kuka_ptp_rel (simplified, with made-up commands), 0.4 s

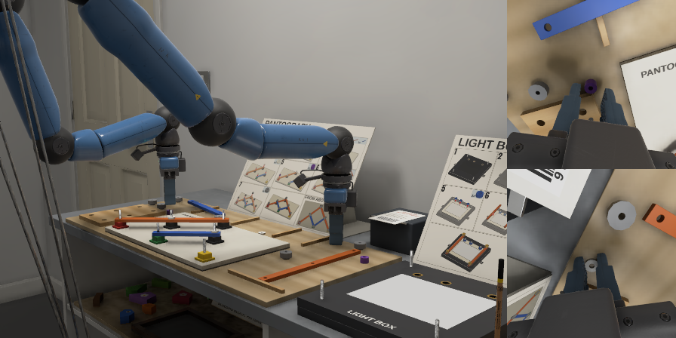R joints 11 35 50 0 -85 42, 624 -319 854, 0 0 -100, -80 -60 0, 16. L joints -3 11 93 0 -104 -27, 503 193 886, 0 0 -100, -50 -87 0, 28. Torso joints 752. Base. Camera -429 -1256 1248, 64 75 -16, 76 -65 -1

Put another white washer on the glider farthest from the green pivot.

R: PTP_REL {A1 -1.75, A2 -3.85, A3 10.89, A4 -0.03, A5 -7.02, A6 1.74}
R: GRIP(0.0)
L: PTP_REL {A1 0.08, A2 -0.05, A3 0.08, A4 0.03, A5 -0.01, A6 -0.07}
